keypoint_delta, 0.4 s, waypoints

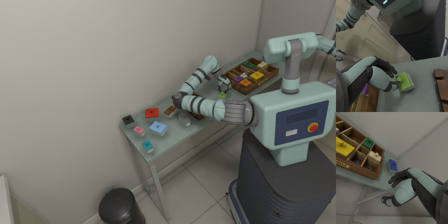R 682 836 1253, 0 100 0, -20 0 98, 36, tips 12 15 104, 20 63 105, 5 63 105. L 222 893 1101, -12 99 3, -96 -12 26, 18, tips 13 -24 104, 20 -54 106, 6 -54 106. Base. Camera 978, -9 68 73, 99 13 0

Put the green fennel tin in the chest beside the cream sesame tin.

R500500500501500496499500505t500500500i500500500m500500500 L498515499510502498492500503t500495500i500506500m500506499 B500500500
